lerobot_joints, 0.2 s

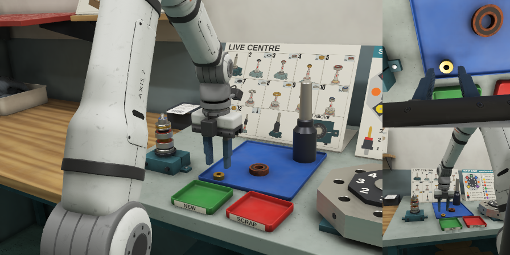R joints -15 22 111 0 46 12, 526 126 50, 0 0 -100, 5 -100 0, 38. Torso joints 425. Base. Camera -217 -379 446, 75 58 -32, 60 -80 -6
{"j1.pos": -15.2, "j2.pos": 22.4, "j3.pos": 111.0, "j4.pos": 0.0, "j5.pos": 46.5, "j6.pos": 12.1, "grip.pos": 34, "t1.pos": 424.7, "forward.pos": 0.0, "left.pos": 0.0, "turn_left.pos": 0.0}

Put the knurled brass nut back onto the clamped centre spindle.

{"j1.pos": -15.2, "j2.pos": 23.6, "j3.pos": 111.7, "j4.pos": -0.1, "j5.pos": 44.6, "j6.pos": 12.1, "grip.pos": 34, "t1.pos": 424.7, "forward.pos": 0.0, "left.pos": 0.0, "turn_left.pos": 0.0}
